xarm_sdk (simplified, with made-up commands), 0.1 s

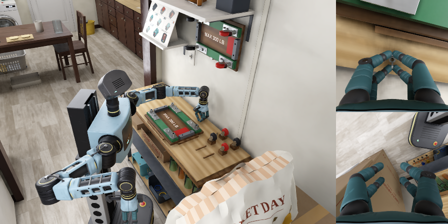R 232 -450 162, 1 0 -100, -16 99 0, 33, tips 19 -25 131, 19 25 131, -19 25 131, -19 -25 131. L 529 446 35, 0 -1 -100, -74 67 0, 0, tips 19 8 130, 19 -7 130, -19 -6 131, -19 8 131. Base. Camera 445 -1081 1129, -8 82 -57, 99 11 1
right.set_servo_cartesian([231.7, -449.6, 162.0, -180.0, 0.4, -171.0])
right.set_gripper_position(255)
right.move_thumb(18.9, -24.7, 131.0)
right.move_index(18.6, 25.0, 131.2)
right.move_middle(-18.6, 25.3, 131.1)
right.move_ring(-18.6, -25.3, 130.7)
left.set_servo_cartesian([529.1, 446.2, 35.1, -179.8, -0.2, -132.4])
left.set_gripper_position(0)
left.move_thumb(18.6, 7.9, 130.3)
left.move_index(18.6, -6.9, 130.4)
left.move_middle(-18.6, -6.0, 131.2)
left.move_ring(-18.6, 8.0, 130.9)
base.move(0.0, 0.0, 0.0)

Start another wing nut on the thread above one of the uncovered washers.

right.set_servo_cartesian([231.7, -449.8, 162.0, -180.0, 0.4, -171.0])
right.move_thumb(18.9, -25.2, 130.9)
right.move_index(18.6, 25.5, 131.1)
right.move_middle(-18.6, 25.4, 131.0)
right.move_ring(-18.6, -25.4, 130.7)
left.set_servo_cartesian([529.1, 446.1, 41.4, -179.7, -0.2, -132.4])
left.move_thumb(18.4, 0.1, 127.0)
left.move_index(18.6, 5.9, 124.2)
left.move_middle(-18.6, 8.0, 124.0)
left.move_ring(-18.6, -6.0, 123.7)
base.move(-0.1, 0.2, 0.0)
